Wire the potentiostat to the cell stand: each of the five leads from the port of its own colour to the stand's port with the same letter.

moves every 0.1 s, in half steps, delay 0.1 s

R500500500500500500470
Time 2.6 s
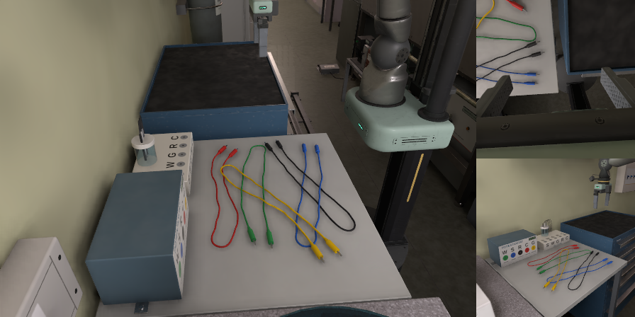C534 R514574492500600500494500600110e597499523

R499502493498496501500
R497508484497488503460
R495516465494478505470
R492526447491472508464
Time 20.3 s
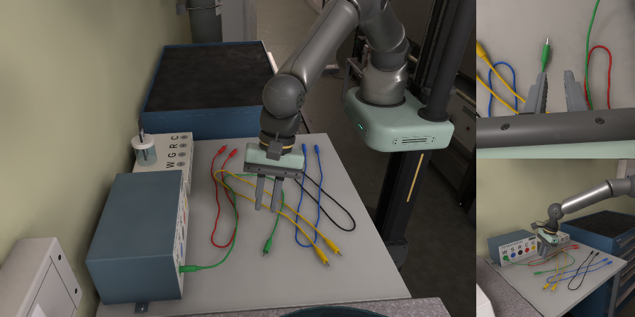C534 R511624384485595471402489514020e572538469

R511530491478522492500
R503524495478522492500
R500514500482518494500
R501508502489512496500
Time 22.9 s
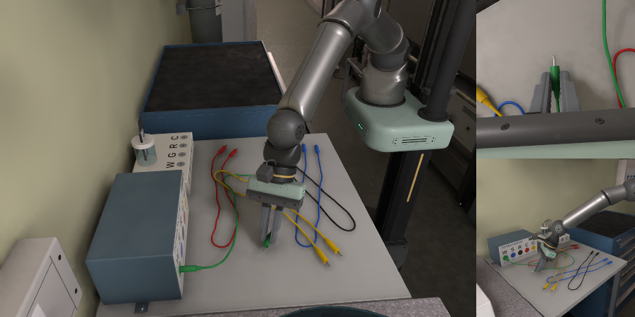C534 R511634377483589459406498534011e570542467

R497424505525482508500
R490434513529482510500
R481454524532480510500
R471472534532480510500
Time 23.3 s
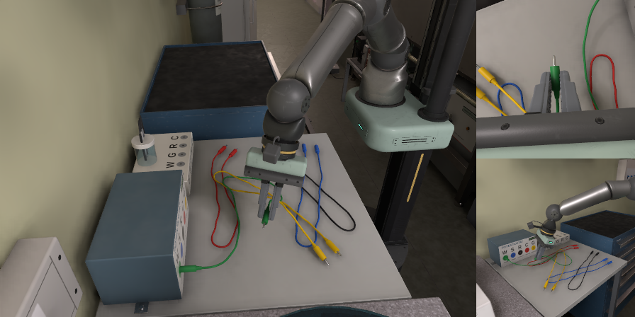C534 R508619381481596478403484516011e573542465

R462486545530480508500
R460492549530480508500
R457494551530482511500
R457494551530482511500
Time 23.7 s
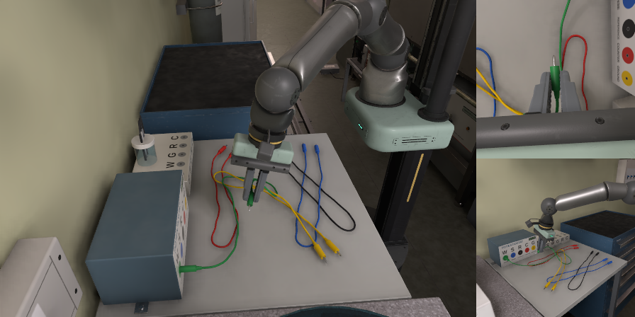C534 R500617391476597495403476499011e570546464

R460494552530480508500
R458496553530480508500
R457494551530480511500
R459494550530480511500
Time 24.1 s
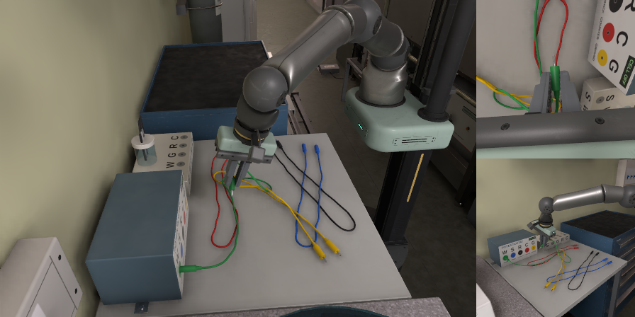C534 R491615402469594512407472479011e568550463

R459496550532480510500
R457494551532480510500
R457492551530480511500
R459494550529480510500
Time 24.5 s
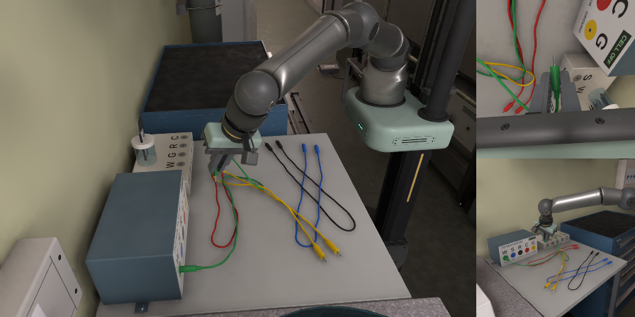C534 R482614413458586528414472458011e567552463

R459494550529480510500
R457494551530480511500
R458492553532480510500
R458494553532480510500
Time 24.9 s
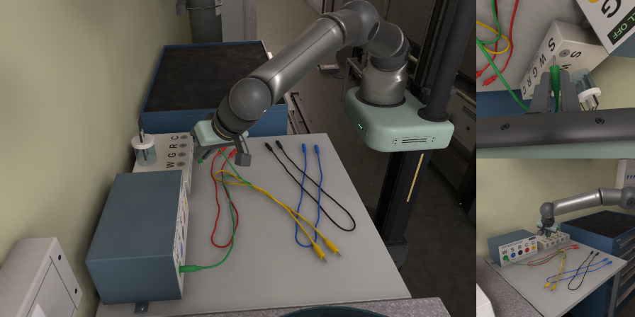C534 R472613425447575540424478439011e567551463

R457496551530480511500
R457500549529480510500e508500494
R462508542529480510500
R470516536530480511500
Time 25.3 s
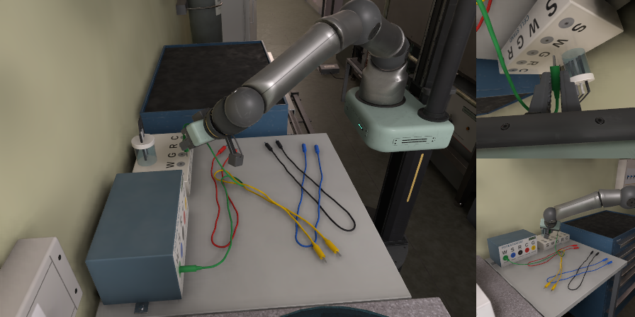C534 R463613435435561546435488425011e569551462

R480520522530482511500
R488522510528484508500
R494518505518488506500
R497510503
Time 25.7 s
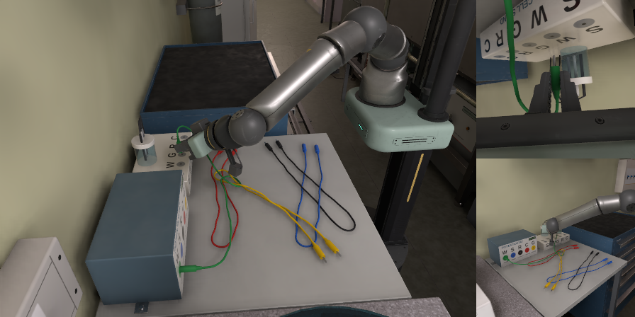C534 R460617439426547548446500416011e571554459

hold
R500502500
hold
hold
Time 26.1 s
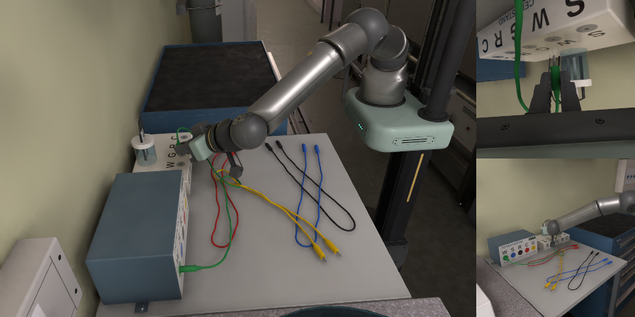C534 R460618439426547548446500416011e571554458

R499510498
R497520500
R497522500
R497516500
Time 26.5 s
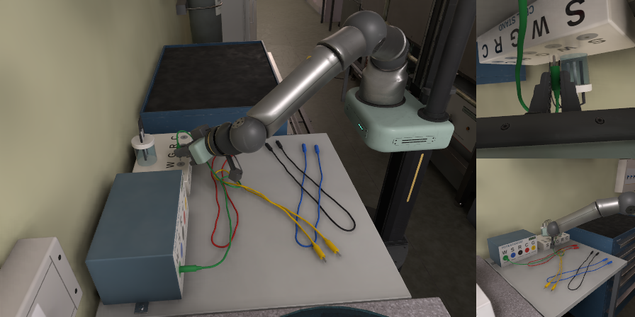C534 R459621439426547548446500416011e571556458

R500514500
R500516500502500499500
R500516500
R500516500
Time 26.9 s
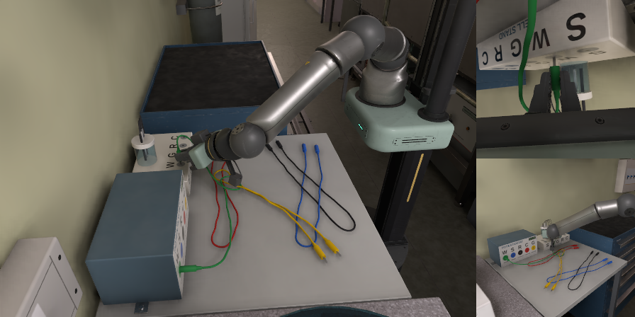C534 R459624439426547548446500416011e570559457

hold
R502508499499500498500
hold
hold
R503514497
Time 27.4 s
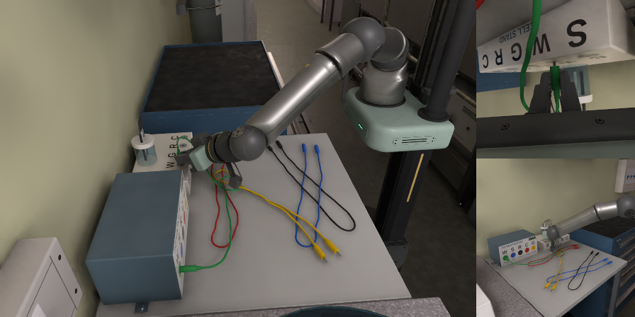C534 R459625439426546548446500416011e570559457

R503522497
R505528496499500498500
R505532496
R505530496
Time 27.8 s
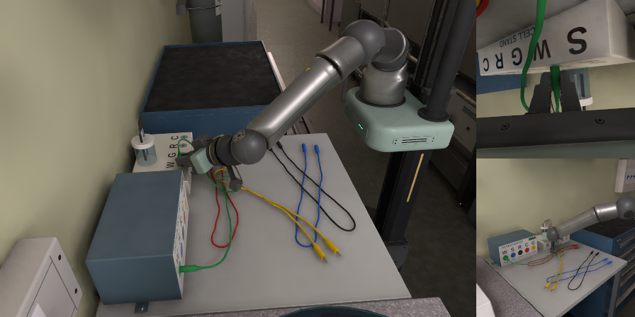C534 R459626439425545549445500416011e570561456

R505532496
hold
R503530497
R502516499498498494500
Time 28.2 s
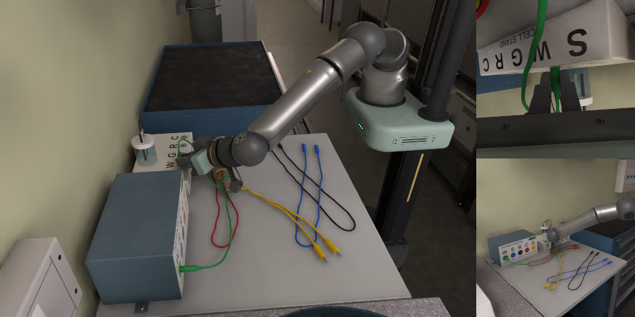C534 R459627439425544549445500416011e570562456

R498500501499500496500
R498496501
R498496501499500498500
hold
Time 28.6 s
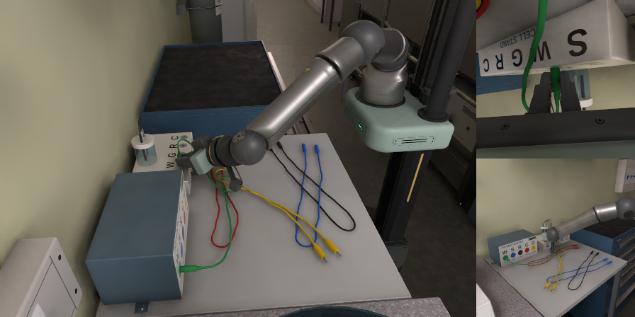C534 R459627439425546548446500416011e570560457

hold
R500496500501500502510
hold
hold
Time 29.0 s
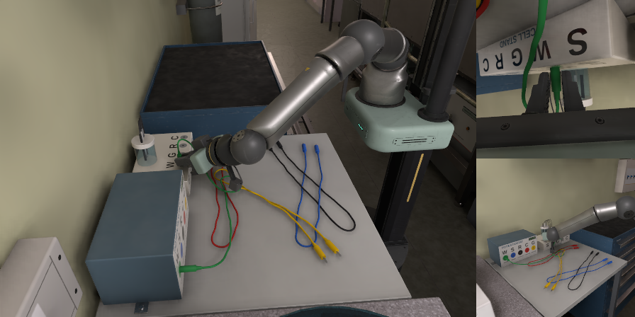C534 R459626439425545549446500416021e570560457

hold
hold
hold
R509490492
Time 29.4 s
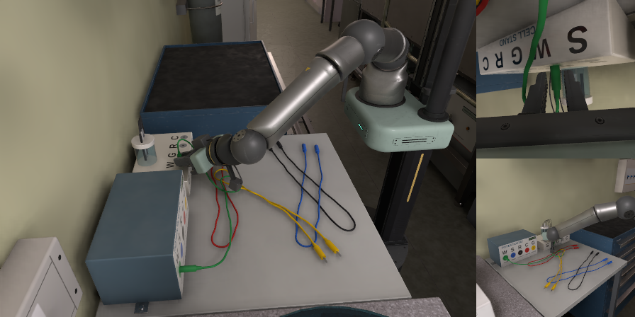C534 R459626439425545549446500416021e570560456

R521478485
R536464478496500498500
R544456471492502494500
R553462464486506486500
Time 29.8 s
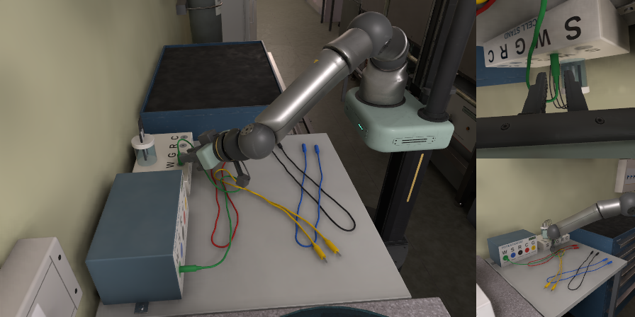C534 R466619434426548548445499416021e575554457

R561478457478508480500
R567494455474510478500
R571504451472510476500
R571510448474510475500
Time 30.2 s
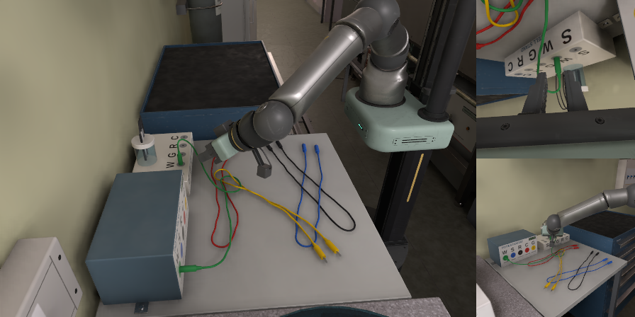C534 R481617424439567541439493421021e577546460

R570512450474510475500
R573512450472510476500
R573512450472510476500
R573512450472508476500
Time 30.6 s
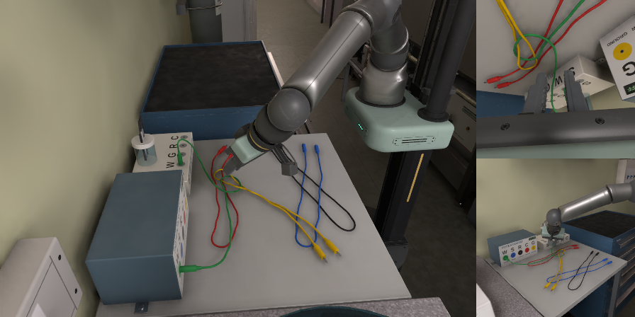C534 R499619412458586528431489428021e578542462

R570514450474508475500
R570512450474510475500
R570510450472510476500
R571512451472510476500
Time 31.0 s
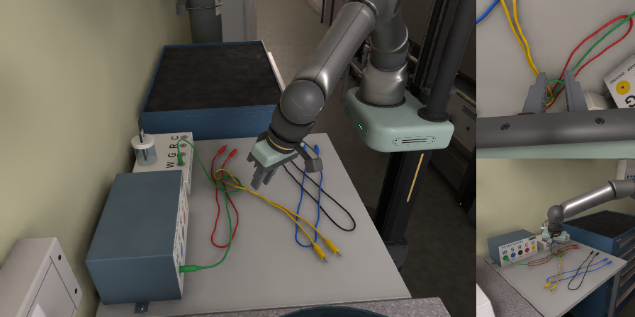C534 R512622402473595514425489435021e578538465

R570512450472508476500
R570512450472508476500
R573510450474510475500
R570512450474510475500e501492507
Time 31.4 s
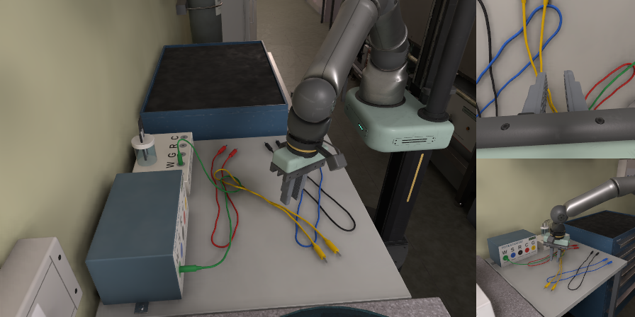C534 R528624391492600495419490443021e577536467

R567516452472508476500
R558520460472508476500
R542522470472510476500
R523522481472510476500
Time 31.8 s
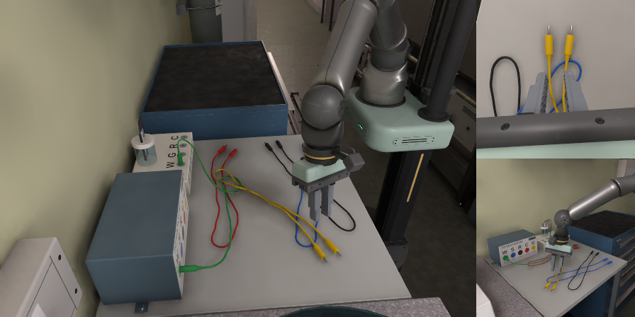C534 R541628382508596475413494450021e575534470

R511518491474508478500
R503514497479506481500
R500508500486504486500
R500504500491502492500
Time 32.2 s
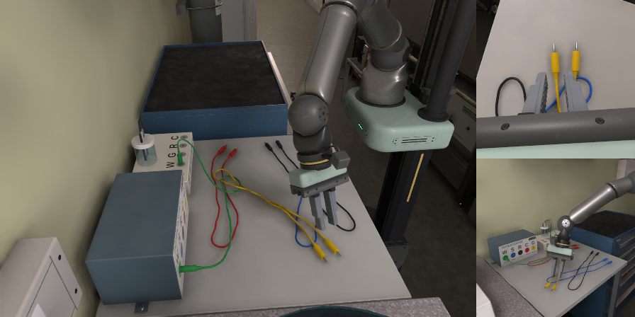C534 R542631381520589459411500455021e566536476

hold
hold
hold
R504516492
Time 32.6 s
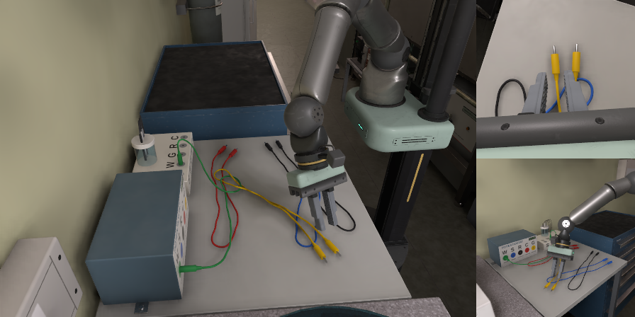C534 R542632381521588458410500456021e565536476

R509534482500502500500
R512542480
R509536482
R505526488
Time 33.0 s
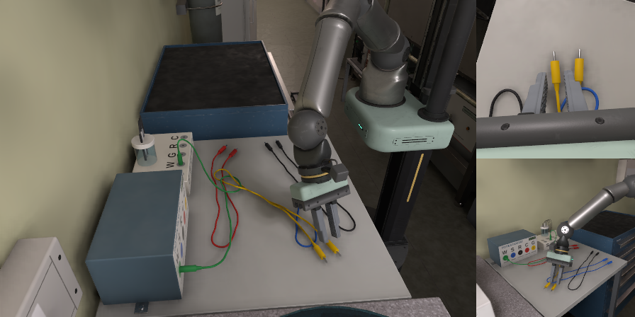C534 R544639377521588458410500456021e565541472

R504516492
R502508496
hold
hold
R500502500500500500479
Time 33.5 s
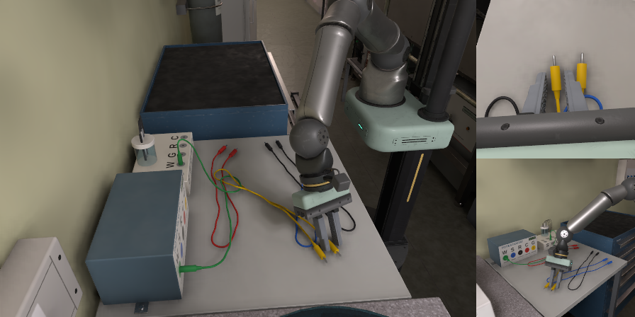C534 R545641376521588458410500456021e565542471

hold
hold
hold
hold
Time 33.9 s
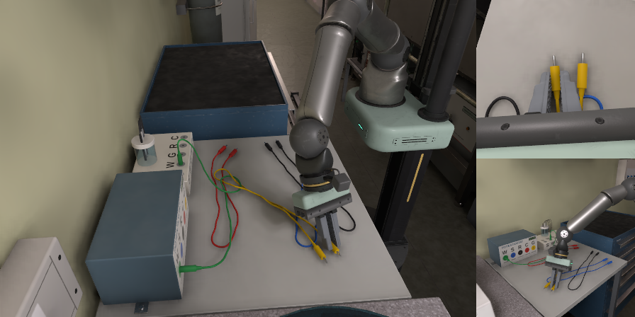C534 R545641376521588458410500456011e564542471

hold
R499482498
R499462498501500502500
R500438500508498506500
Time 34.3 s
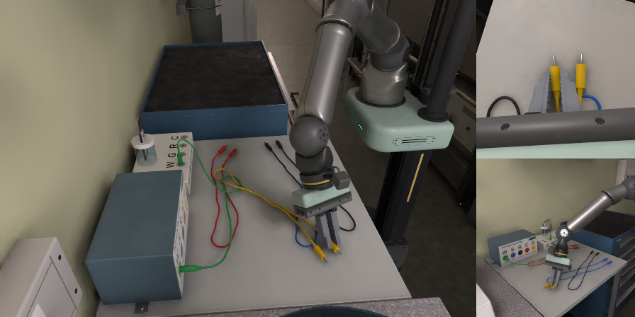C534 R545637376520588458410500456011e566540472

R500424503516494513500
R494422508521492519500
R483434517525492521500
R462452532525492521500
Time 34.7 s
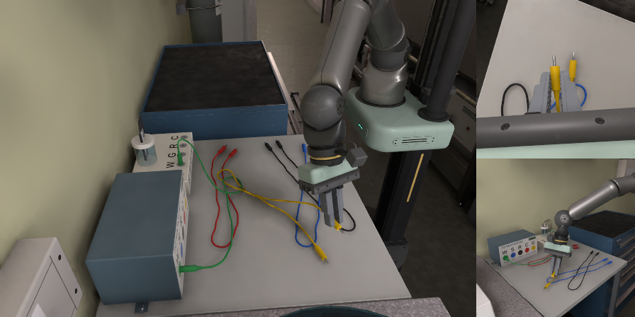C534 R543622378510595472413495451011e575534470

R444470549525490521500
R429482562525490521500
R421488568526492522500
R418490571525492524500
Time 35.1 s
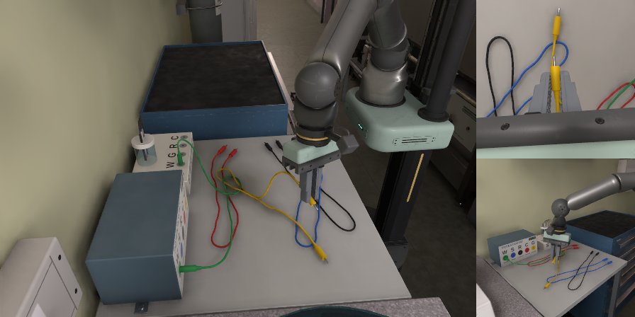C534 R528617390496600491418492444011e576533470

R418492571524492522500
R418492571525492521500
R420492569525490521500e500504497
R420490569525490524500
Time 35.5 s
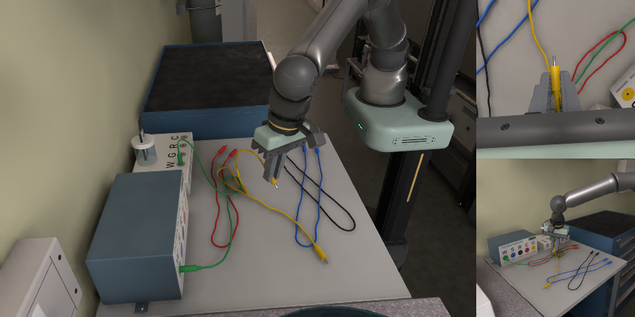C534 R510615406480598508423489437011e575533470

R421490571525492524500
R418490571525492521500
R418490571525492521500
R418490571525492524500
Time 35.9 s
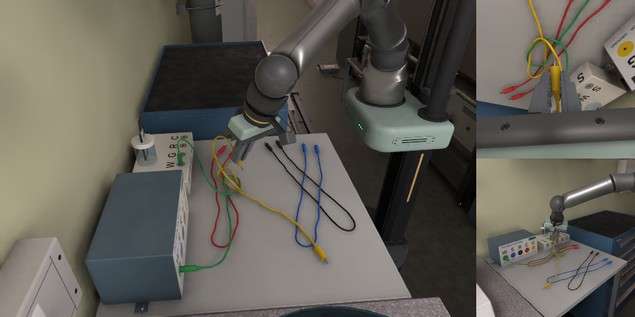C534 R492612421463590524429490430011e574535471

R420490569525492524500
R420490569525490521500
R418492571525490521500
R421496571524492522500
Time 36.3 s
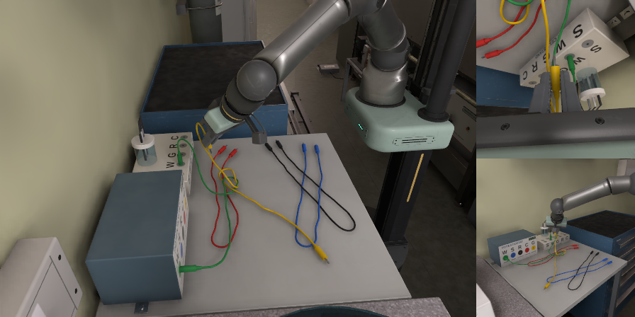C534 R474610437447577537436493423011e571537471

R426504564524492522500
R437518553525490524500
R454534538525490524500
R474542522524492522500
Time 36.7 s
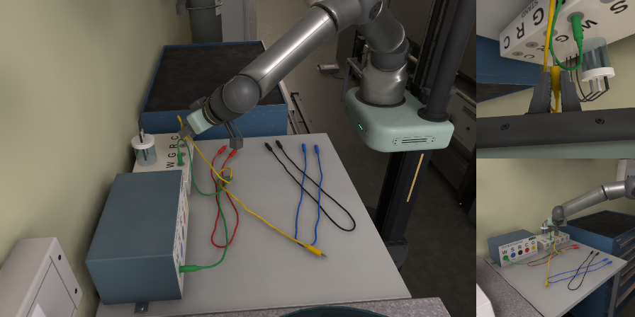C534 R460614449433559545442497418011e569543467

R488540510521492519500
R495530504515496511500
R498520501507498505500
R498510501
